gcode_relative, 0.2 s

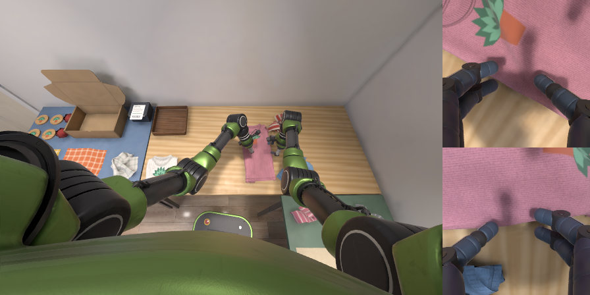R 578 -217 52, 12 19 -98, 97 20 16, 40, tips 0 -29 145, 12 28 147, -12 28 147. L 569 -76 62, 28 -20 -94, -82 -55 -13, 40, tips 0 29 145, 12 -28 147, -12 -28 146. Base. Head 9 63. Camera 98 8 923, 45 7 -89, 15 -99 0

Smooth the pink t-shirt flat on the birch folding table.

T1 G91 G1 X-3.8 Y7.1 Z-3.4 A0.3 B2.5 C6.2 S40.1
T2 G91 G1 X-11.0 Y0.7 Z-7.9 A-1.5 B0.4 C-3.6 S40.1
